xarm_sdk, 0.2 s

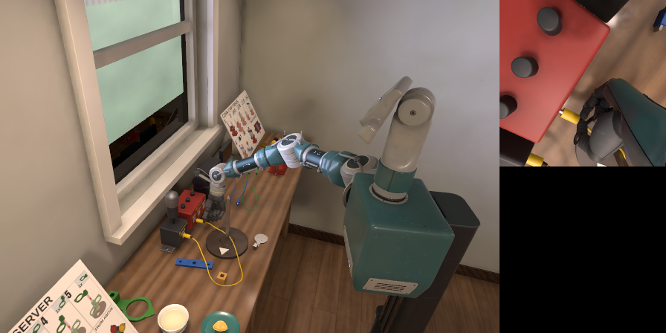R 545 -438 44, 26 72 -64, -14 -63 -77, 0, tips 17 36 107, 19 53 109, 6 44 68, -10 42 60, -21 41 54. Base. Camera 312 648 1006, 5 -85 -52, -99 -10 6
arm.set_servo_cartesian([545.0, -437.6, 44.2, -129.9, -3.4, -17.0])
arm.set_gripper_position(0)
arm.move_thumb(16.5, 36.0, 107.0)
arm.move_index(18.8, 52.6, 108.9)
arm.move_middle(6.5, 44.2, 67.8)
arm.move_ring(-10.1, 41.6, 59.8)
arm.move_little(-21.2, 40.7, 54.4)
base.move(0.0, 0.0, 0.0)

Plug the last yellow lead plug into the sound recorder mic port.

arm.set_servo_cartesian([563.6, -440.8, 49.0, -129.6, -4.4, -17.4])
arm.set_gripper_position(5)
arm.move_thumb(17.5, 39.8, 105.1)
arm.move_index(19.9, 47.5, 105.8)
arm.move_middle(6.5, 44.2, 66.2)
arm.move_ring(-10.2, 41.5, 59.2)
arm.move_little(-20.9, 40.7, 54.0)
base.move(0.0, 0.0, 0.1)
